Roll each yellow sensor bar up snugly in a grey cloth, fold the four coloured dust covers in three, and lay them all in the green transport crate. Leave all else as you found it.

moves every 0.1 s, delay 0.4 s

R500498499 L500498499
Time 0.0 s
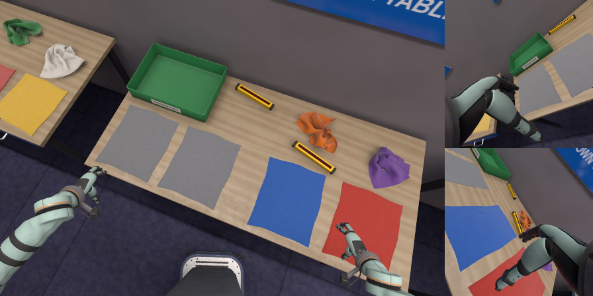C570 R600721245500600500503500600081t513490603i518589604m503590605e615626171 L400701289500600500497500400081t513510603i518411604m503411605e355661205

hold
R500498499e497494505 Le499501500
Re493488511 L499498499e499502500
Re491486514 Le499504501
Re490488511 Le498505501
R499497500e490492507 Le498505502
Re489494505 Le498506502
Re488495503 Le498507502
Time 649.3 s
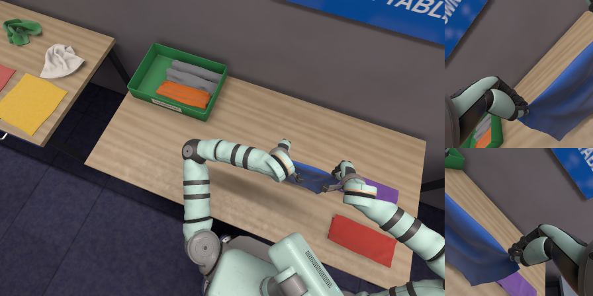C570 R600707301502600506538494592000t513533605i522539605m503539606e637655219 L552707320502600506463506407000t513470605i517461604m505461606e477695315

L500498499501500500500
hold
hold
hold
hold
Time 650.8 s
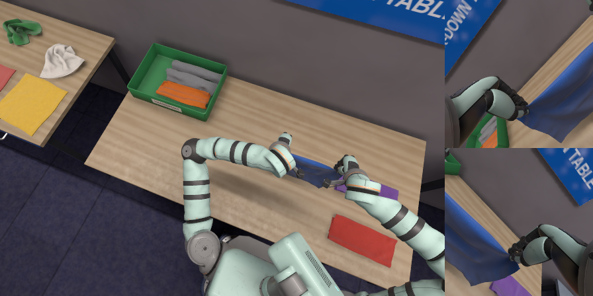C570 R599703303503600508538491592000t513533605i522539605m503539606e636655219 L552703322503600508463509408000t513471605i517461604m505461606e477694315

L499499499 B502513500
Ri495491496 B502521500
B503529501
B504536501
B505542501
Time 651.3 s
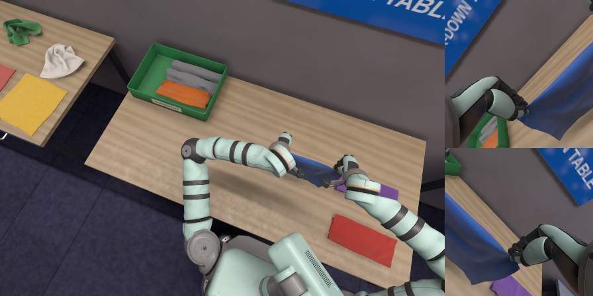C570 R599703303503600508538491592000t513533605i522539605m503539606e635655220 L551702323503600509463509408000t513471605i517461604m505461606e476694315

B506547501
B506553501
B506558501
B507562501
B508565501
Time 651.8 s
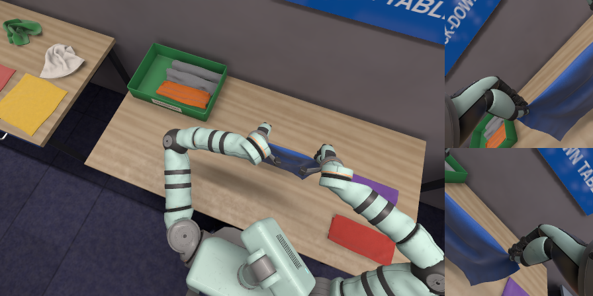C570 R579703315503600508537491592000t513533605i521538604m503539606e615655231 L531703334503600508463509407000t513471605i517461604m505461606e456694327

B508567501
B508569501
B508569502
B508569502
L499498498 B508569501
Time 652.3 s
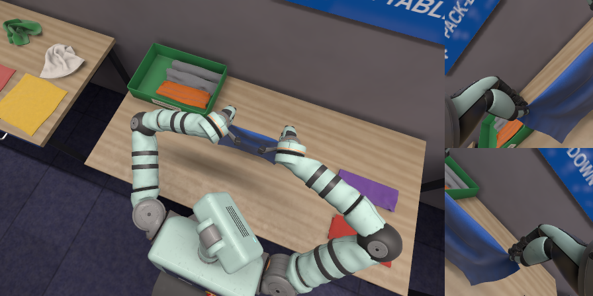C570 R548703333503600508537491593000t513533605i521538604m503539606e585655249 L501703352503600508463509407000t513471605i517461604m505461606e426694344

B507568501
B507564501
B507561501
R502499498 B507557501
B506552501
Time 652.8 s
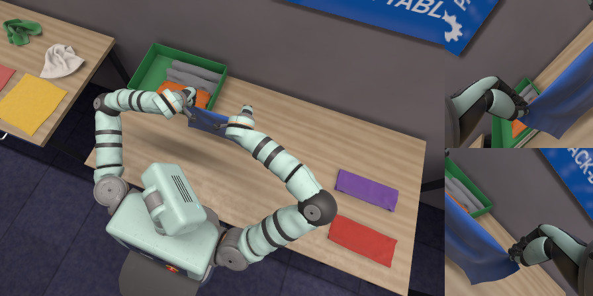C570 R514703352503600508536491593000t513533605i521538604m503539606e551655268 L466703371503600508464509407000t513471605i517461604m505461606e392694362

B505547501
B505541501
B504534501
B503527501
B502521500
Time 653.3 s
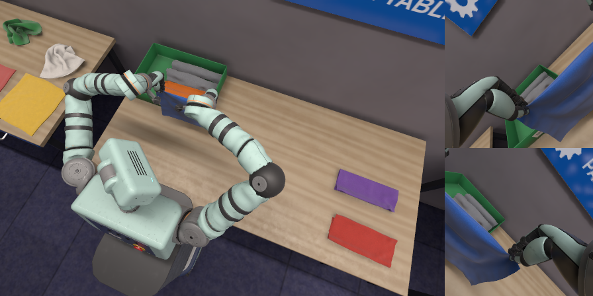C570 R488703367503600508536491593000t513533605i521538604m503539606e529655281 L441703385503600508464509407000t513471605i517461604m505461606e369694375

B501513500
B501505500
hold
hold
hold
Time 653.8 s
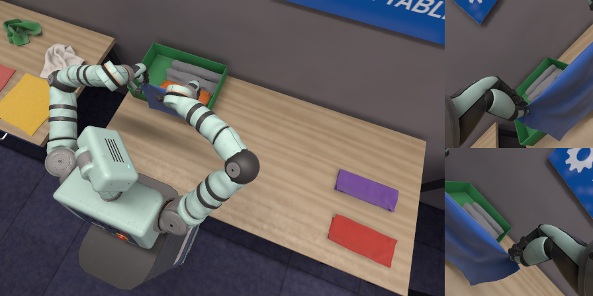C570 R473703375503600508536491593000t513533605i521538604m503539606e512655291 L426703393503600508464509407000t513471605i517461604m505461606e352693384

hold
hold
hold
hold
hold
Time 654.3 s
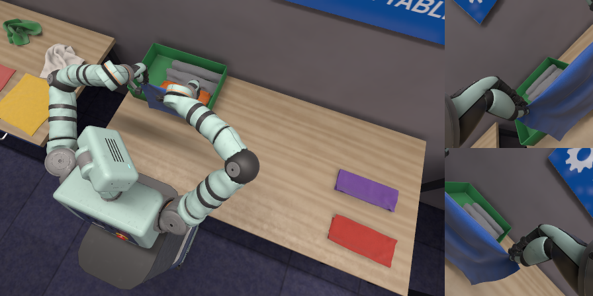C570 R474703375503600508536491593000t513533605i521538604m503539606e512655291 L427703393503600508464509407000t513471605i517461604m505461606e352694384

hold
hold
hold
R499498504 L499498505
R498499511 L499498511
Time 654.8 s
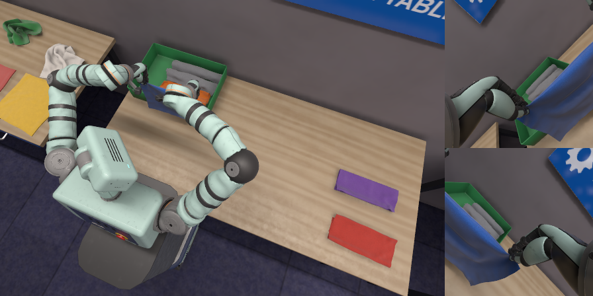C570 R474703375503600508536491593000t513533605i521538604m503539606e512655291 L427703393503600508464509407000t513471605i517461604m505461606e352694384

R498499519 L498499519
R498499523501501500500 L498499524501501500500
R498499525 L498499526e507524505
R498499525 L498499526501501499500e509523504
R499499524501500499500 L499500525e509520503
R500499524 L500499524e511517502
